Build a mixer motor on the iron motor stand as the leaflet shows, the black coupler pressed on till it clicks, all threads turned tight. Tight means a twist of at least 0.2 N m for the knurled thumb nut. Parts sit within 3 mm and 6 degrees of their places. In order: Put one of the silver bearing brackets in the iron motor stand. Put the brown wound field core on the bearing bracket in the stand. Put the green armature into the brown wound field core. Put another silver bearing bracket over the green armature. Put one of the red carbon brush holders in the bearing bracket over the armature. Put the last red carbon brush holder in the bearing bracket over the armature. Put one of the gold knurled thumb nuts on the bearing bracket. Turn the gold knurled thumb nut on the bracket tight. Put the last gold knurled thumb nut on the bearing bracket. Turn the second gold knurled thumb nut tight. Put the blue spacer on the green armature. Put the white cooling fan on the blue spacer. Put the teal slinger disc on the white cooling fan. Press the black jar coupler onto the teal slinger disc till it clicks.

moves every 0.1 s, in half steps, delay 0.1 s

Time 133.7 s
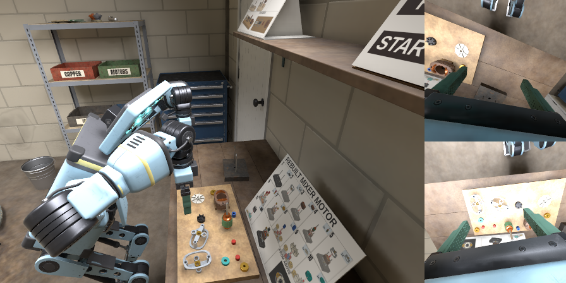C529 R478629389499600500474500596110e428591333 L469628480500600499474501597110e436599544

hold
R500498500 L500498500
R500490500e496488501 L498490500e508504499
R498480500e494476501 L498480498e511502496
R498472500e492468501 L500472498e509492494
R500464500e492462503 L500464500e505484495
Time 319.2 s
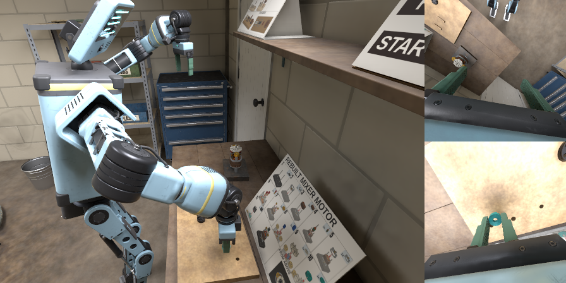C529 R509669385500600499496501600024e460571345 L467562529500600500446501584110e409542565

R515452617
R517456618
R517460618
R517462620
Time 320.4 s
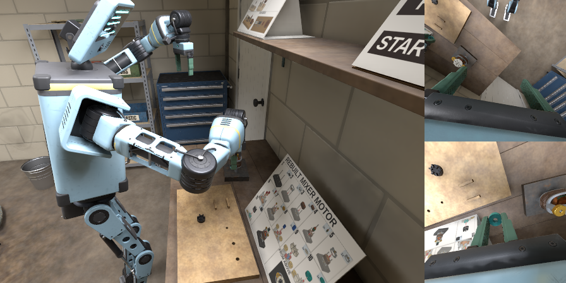C529 R520644463499600500497500600024e493600395 L467562529500600500446501584110e409542565

R517480624
R517482622e513484621
R515490609e507480608
R513496591502502498500
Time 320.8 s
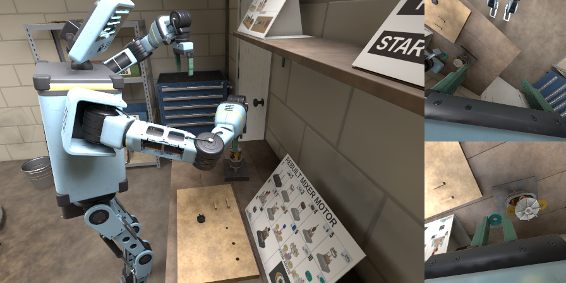C529 R524640489499600499497501600024e496597421 L467562529500600500446501584110e409542565

R511506564
R508508540
R503512519
R501510506
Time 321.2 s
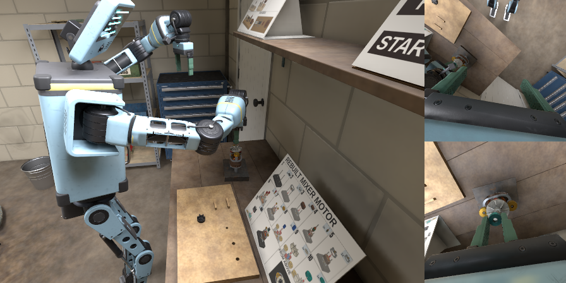C529 R526641501499600500498500600024e495596431 L467562529500600500446501584110e409542565

hold
R500502500
hold
hold
hold
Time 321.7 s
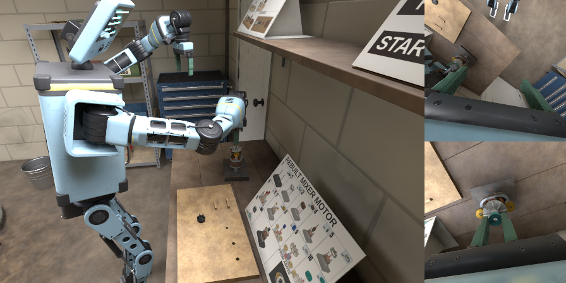C529 R526642502500600500498500600024e495597432 L467562529500600499446501584110e409543565

R500504500498500500500
R502508500
R502510500498500502500
R502510500
R500512500
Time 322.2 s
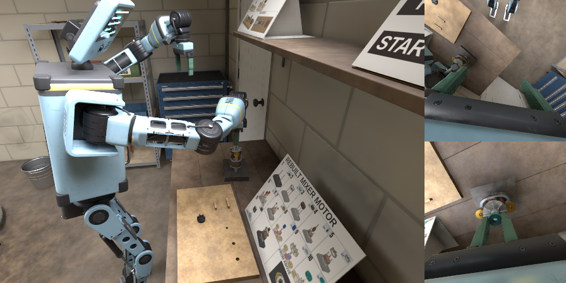C529 R526643502499600499498501600024e494597432 L467562529500600499446501584110e409543565

R500512500
R500512500
R500512500
R500512500
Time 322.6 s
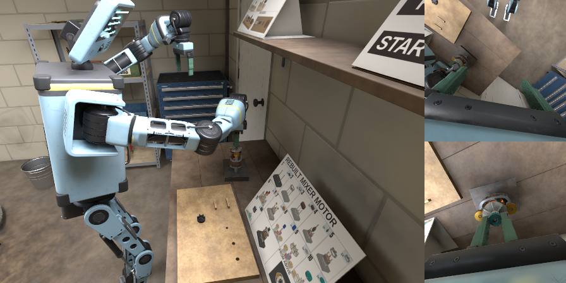C529 R526646502499600499498501600024e494598433 L467562529500600499446501584110e409543565

R500510500
R500508500
hold
hold
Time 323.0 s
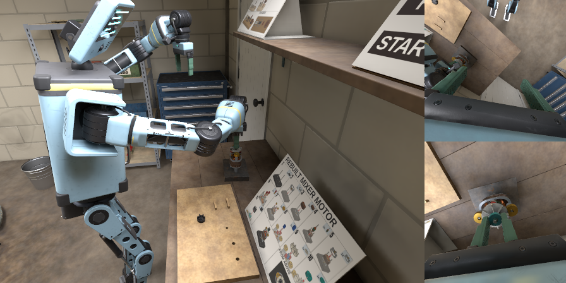C529 R526648502499600499498501600024e494599433 L467562529500600500446501584110e409543565

hold
R500504500500500500520
hold
hold
hold
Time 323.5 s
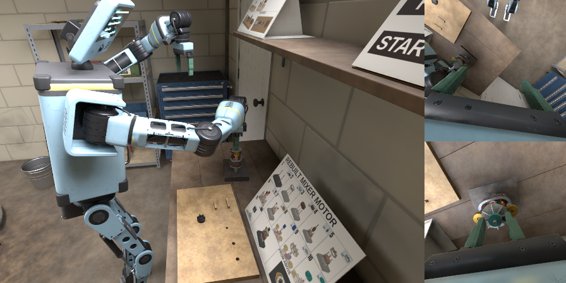C529 R526649502499600499498501600044e494599433 L467563529500600499446501584110e409543565

hold
hold
R500490500
R500470500
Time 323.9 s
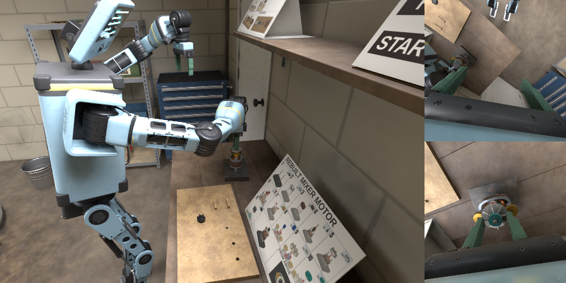C529 R526648502499600499498501600044e494599433 L467562529500600499446501584110e409543565

R495456489
R488456472500498500500
R475468446
R461484418500498500500
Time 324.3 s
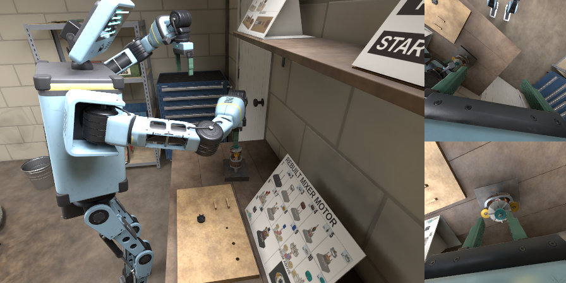C529 R524640498500600499497501600044e495597429 L467562529500600499446501584110e409543565

R454502396500498500500e503500379
R448518387500496500500e496490370
R446526385500496502500
R444536385
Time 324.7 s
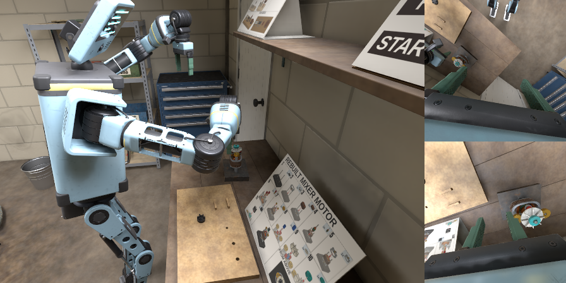C529 R514641476501600499495501600044e496597405 L467562529500600499446501584110e409542565

R447538387500498502500
R447542389500496502500
R449546390500496500500
R449548392500496500500
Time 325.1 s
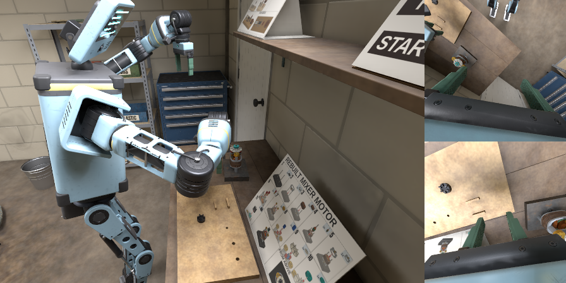C529 R503649452500600500493500600044e488597379 L467562529500600499446501584110e409543565

R451550394
R453554394500498502500
R455556403500496502500
R461554418500496500500
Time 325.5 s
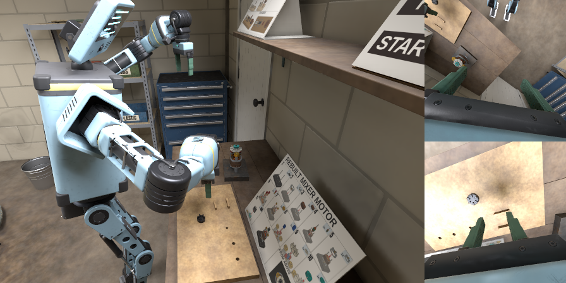C529 R492660429500600500491500600044e474589358 L467562529500600499446501584110e409543565

R472546439
R483536463
R493526481
R497516492
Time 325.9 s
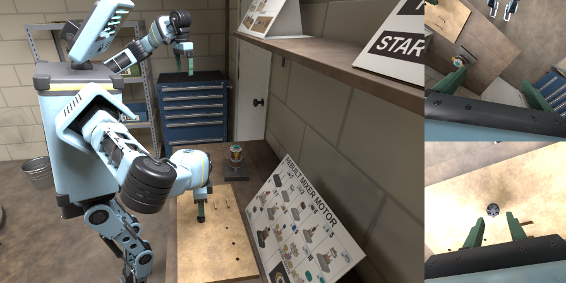C529 R486669417500600500489500599044e467581350 L467562529500600499446501584110e409543565

R498508498
hold
R500502500
hold
R500500500
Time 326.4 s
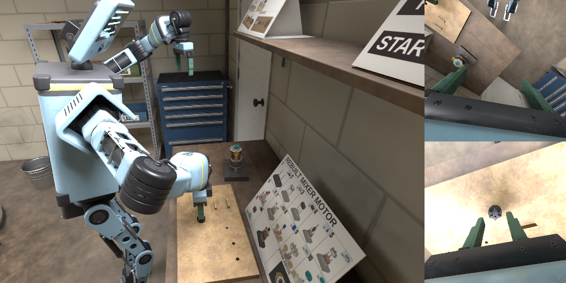C529 R486671417500600500489500599044e467582350 L467562529500600499446501584110e409543565

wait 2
R500512500
R500526498
R500534498
R500532500
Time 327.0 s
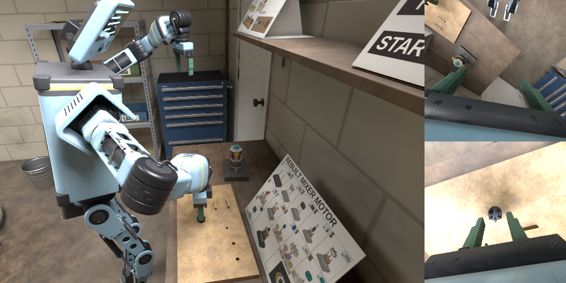C529 R486674417500600500489500599044e467583350 L467562529500600499446501584110e409543565

R500526500
R500518500
R500510500
hold
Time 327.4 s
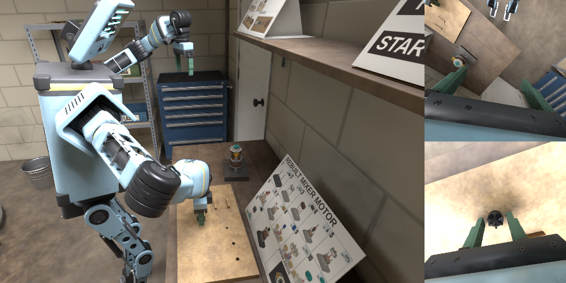C529 R486680417500600500489500599044e468586352 L467562529500600499446501584110e409543565

hold
hold
R500498500500500500474
hold
hold
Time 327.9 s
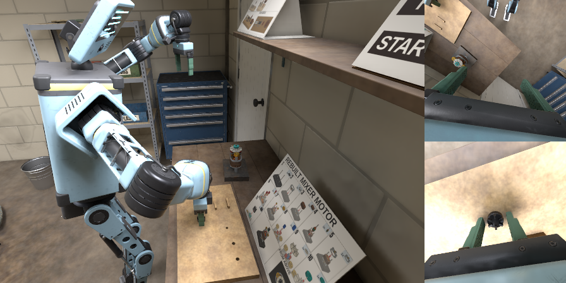C529 R486680417500600500489500599031e468586352 L467562529500600499446501584110e409543565

hold
hold
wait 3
R501490504
R505472511
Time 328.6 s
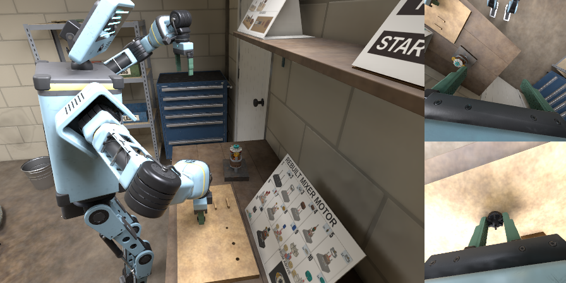C529 R486679417500600500489500599030e468586352 L467562529500600499446501584110e409543565

R514452530500504500500
R524438556500510500500
R535432582500514500500
R545432597500514500500
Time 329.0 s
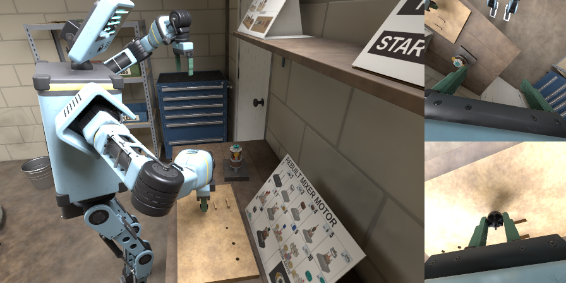C529 R490668425500600500494500600030e470587353 L467562529500600500446501584110e409542565

R549436606500516500500e559548581
R549442610500516500500e561542596
R551446610500516500500e558536605
R551450612500518500500e552528613
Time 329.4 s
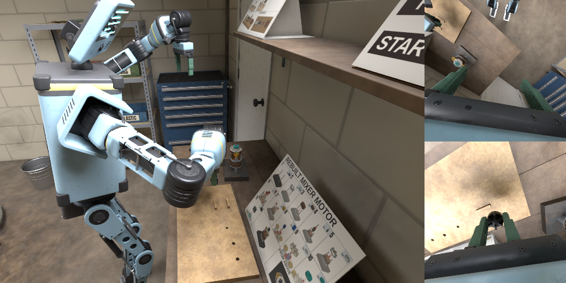C529 R501655448500600500506500600030e482597370 L467562529500600500446501584110e409542565

R552454615500518500500e548516618
R552456615500518500500
R554460617502518498500
R554462617502518498500
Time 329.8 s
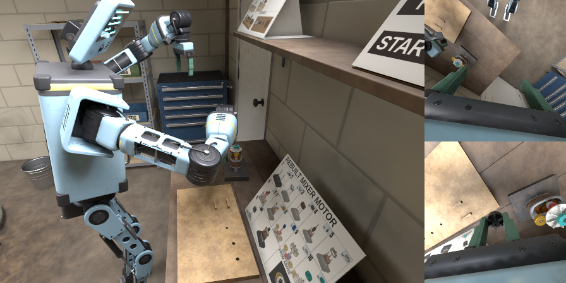C529 R514644476499600500521500598030e494600402 L467562529500600500446501584110e409543565

R551470610500516498500
R548480602500514498500
R539494582500512498500
R527506554500510498500
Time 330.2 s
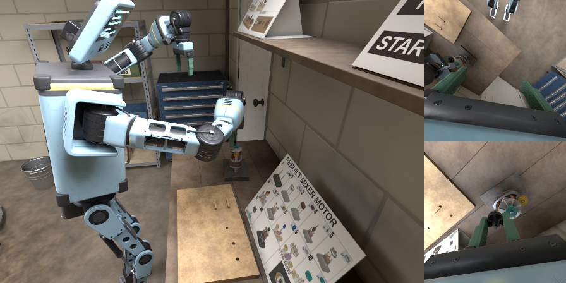C529 R523639496499600499531501595030e496598422 L467562529500600500446501584110e409543565

R516512531
R510512512502502498500
R506510503
hold
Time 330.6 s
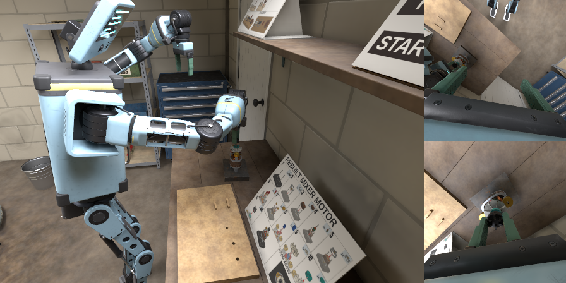C529 R526641502500600500534500594030e495597432 L467562529500600500446501584110e409543565

hold
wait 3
R500502500
R500506498498500498500
R502510498
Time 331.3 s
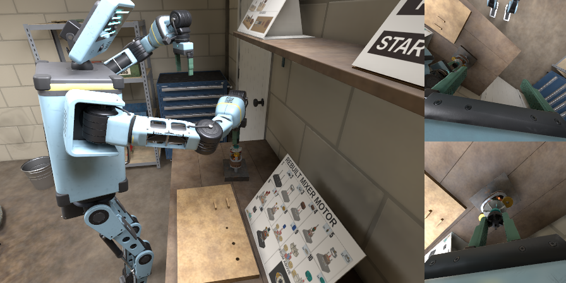C529 R526642502500600500534500594030e495597432 L467562529500600499446501584110e409543565

R502510498498498500500
R500510500
R500510500500500500500
R500510500
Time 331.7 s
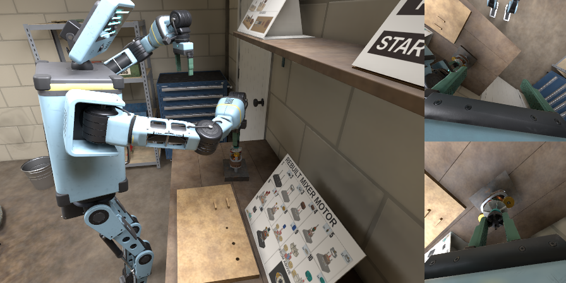C529 R526644502500600499533501594030e494598432 L467562529500600499446501584110e409543565

R500510500
R500508500
hold
hold
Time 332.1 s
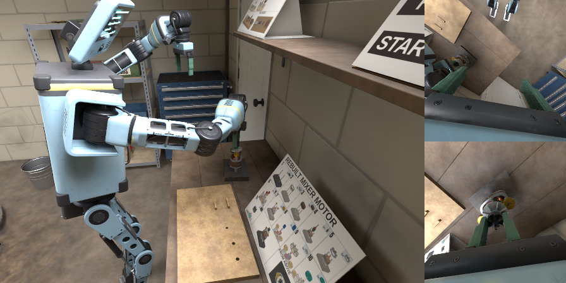C529 R526646502501600499534501594030e494599432 L467562529500600499446501584110e409543565

R500506500
R500512500
R500516500
R500520498
R500522498
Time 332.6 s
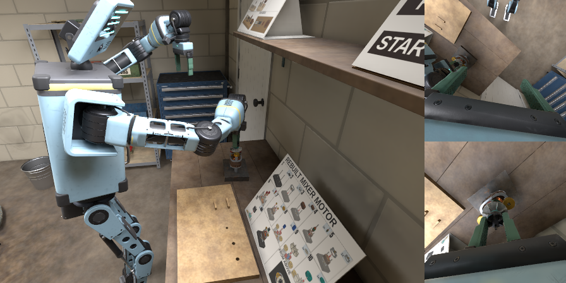C529 R526646502501600499534500594030e494599432 L467562529500600499446501584110e409543565

R500524498
hold
hold
R500514498e501500496
R500506498e503496496
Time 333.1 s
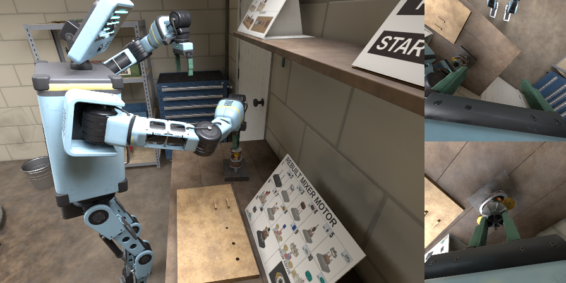C529 R526646502501600499534500594030e494598432 L467563529500600499446501584110e409543565

R500502498
R500498498
hold
hold
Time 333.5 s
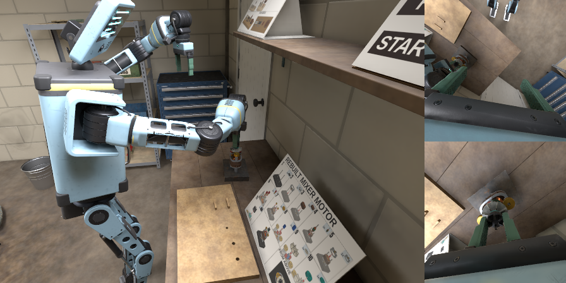C529 R526646502501600499534500594030e494598432 L467562529500600499446501584110e409543565

hold
hold
R500498500500500500540
hold
hold
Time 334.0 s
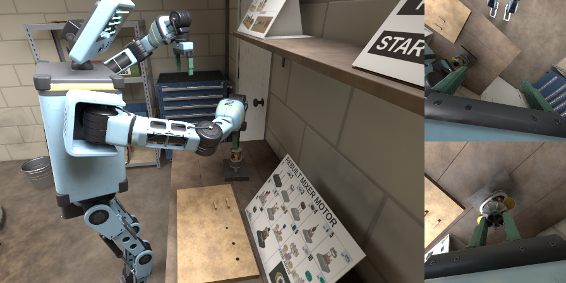C529 R526646502501600500534500594038e494598431 L467562529501600500446501584110e409542565

hold
hold
hold
hold
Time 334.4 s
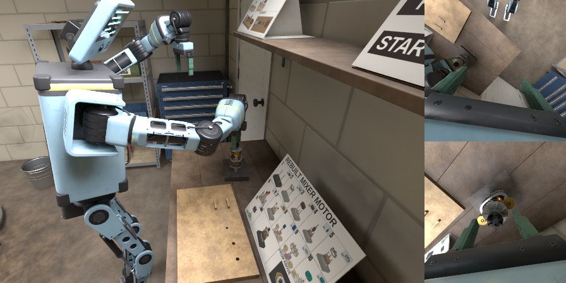C529 R526646502501600499534500594070e494598432 L467562529500600500446501584110e409542565

hold
R500498500
R500482500
R498464500
R495450491
R491444478
